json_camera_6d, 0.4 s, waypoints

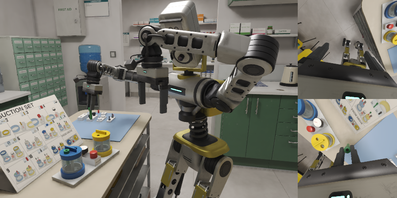R -298 42 1088, -13 99 11, -73 -17 67, 20. L 10 18 677, 1 97 25, -53 -21 82, 110. Base. Camera 520, -1 -97 -25
{"right": {"position": [-0.298, 0.042, 1.088], "rotation": [-0.675, -0.006, -0.737, -0.726, -0.171, 0.666], "gripper": 0.020}, "left": {"position": [0.010, 0.018, 0.677], "rotation": [-0.845, 0.145, -0.515, -0.535, -0.205, 0.820], "gripper": 0.110}, "base": [0.000, 0.000, 0.000]}

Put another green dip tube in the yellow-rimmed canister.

{"right": {"position": [-0.239, 0.060, 0.966], "rotation": [-0.469, 0.029, -0.883, -0.879, -0.111, 0.464], "gripper": 0.000}, "left": {"position": [0.010, 0.018, 0.677], "rotation": [-0.845, 0.145, -0.515, -0.535, -0.206, 0.819], "gripper": 0.110}, "base": [0.000, 0.000, 0.000]}
